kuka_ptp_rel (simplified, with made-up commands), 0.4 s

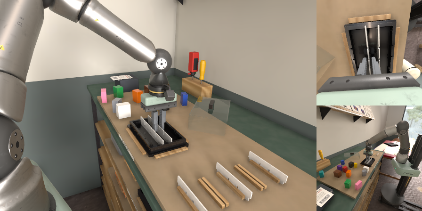R joints -55 46 -64 114 52 55 74, 497 57 52, 0 0 -100, -94 34 0, 15. Torso joints 511. Base. Camera 37 -386 401, 66 64 -39, 70 -71 1

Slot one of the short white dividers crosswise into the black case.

PTP_REL {A1 -1.42, A2 -2.49, A3 -2.80, A4 0.01, A5 -3.07, A6 1.90, A7 1.17}
GRIP(21.7)
